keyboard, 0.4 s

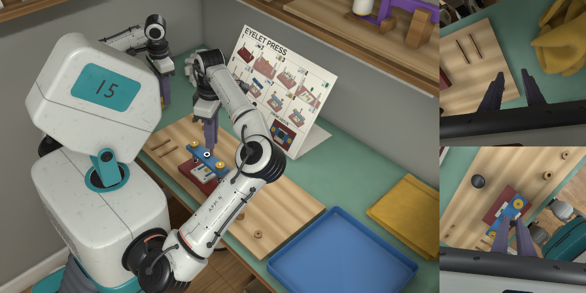R -29 845 907, 0 100 -1, -33 -1 -94, 14. L -194 905 1195, 1 100 0, -47 0 88, 37. Base. Camera 1031, 0 69 72, 100 1 0

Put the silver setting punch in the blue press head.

R> a13 f8 w20 x14
